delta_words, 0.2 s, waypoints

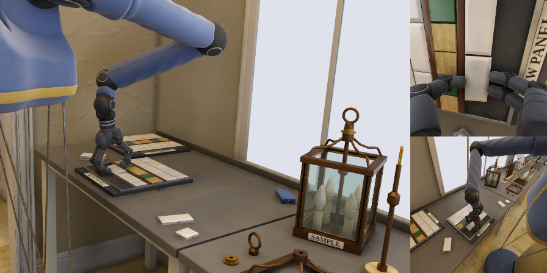R -324 528 1658, 13 99 11, -77 17 -61, 42, tips 0 -36 160, 15 29 159, -15 28 159. Base. Camera 553, 1 22 98, 100 -6 0

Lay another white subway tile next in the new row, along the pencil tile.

R right 1 down 1 near 2 close 15t500507497i500494498m500495498 B500500500
